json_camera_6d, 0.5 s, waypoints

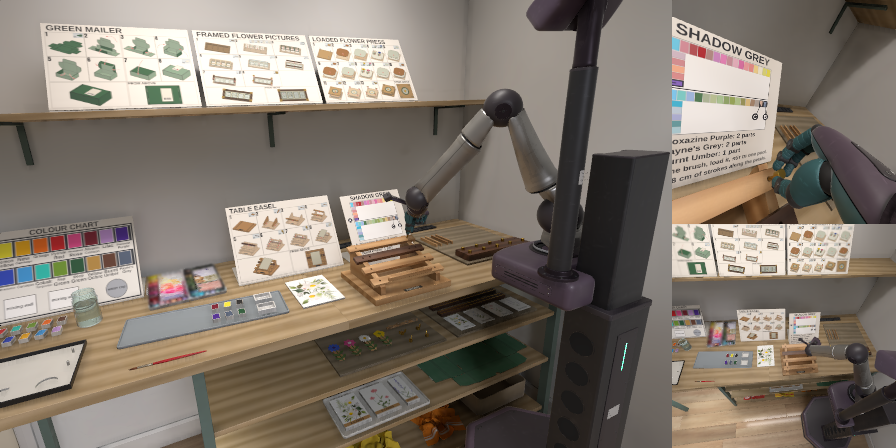R 273 22 1397, -6 81 58, 35 -53 77, 5, tips 15 36 124, 24 56 125, 6 57 125, -10 43 56, -22 42 51. Base. Camera 580, -4 -96 -27
{"arm": {"position": [0.273, 0.022, 1.397], "rotation": [-0.933, -0.255, 0.254, 0.354, -0.529, 0.771], "gripper": 0.005, "thumb": [0.015, 0.036, 0.124], "index": [0.024, 0.056, 0.125], "middle": [0.006, 0.057, 0.125], "ring": [-0.010, 0.043, 0.056], "little": [-0.022, 0.042, 0.051]}, "base": [0.000, 0.000, 0.000]}

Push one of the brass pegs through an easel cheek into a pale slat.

{"arm": {"position": [0.274, 0.025, 1.399], "rotation": [-0.935, -0.251, 0.249, 0.348, -0.529, 0.774], "gripper": 0.000, "thumb": [0.015, 0.046, 0.121], "index": [0.023, 0.052, 0.124], "middle": [0.005, 0.051, 0.122], "ring": [-0.011, 0.042, 0.056], "little": [-0.021, 0.041, 0.052]}, "base": [0.000, 0.000, 0.000]}
